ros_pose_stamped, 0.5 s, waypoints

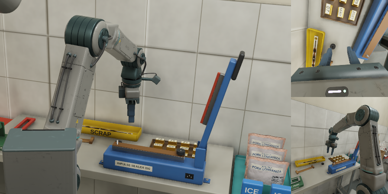R 492 -239 985, 4 -2 -100, -100 0 -4, 43. Base. Camera -885 -93 1602, 92 -13 -36, -12 -99 5
pose: {position: {x: 0.4918, y: -0.2395, z: 0.9847}, orientation: {x: -0.707, y: 0.707, z: -0.020, w: 0.007}}
gripper: {position: 0.0428}
base: {forward: 0.0000, left: 0.0000, turn_left: 0.000}

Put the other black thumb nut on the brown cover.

pose: {position: {x: 0.5362, y: -0.2018, z: 0.9286}, orientation: {x: -0.961, y: 0.276, z: -0.003, w: 0.000}}
